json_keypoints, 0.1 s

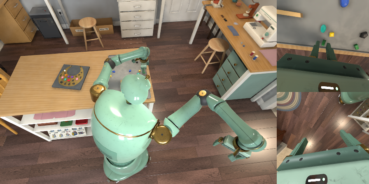R 258 -566 193, 0 0 -100, 0 100 0, 110. L 595 181 46, 0 -1 -100, 82 57 0, 23. Base. Camera -139 -261 1009, 45 30 -84, 56 -83 0
{"right": {"points": [258.5, -565.5, 313.0, 258.0, -630.6, 193.0, 258.0, -500.6, 192.9]}, "left": {"points": [594.5, 182.1, 166.3, 612.5, 193.4, 46.3, 577.4, 169.0, 46.4]}, "base": [0.0, 0.0, 0.000]}

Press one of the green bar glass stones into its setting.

{"right": {"points": [258.0, -565.3, 313.2, 257.7, -630.3, 193.2, 257.6, -500.3, 193.2]}, "left": {"points": [598.9, 179.0, 159.5, 618.8, 188.7, 39.7, 582.3, 166.3, 39.4]}, "base": [0.1, -0.1, 0.000]}
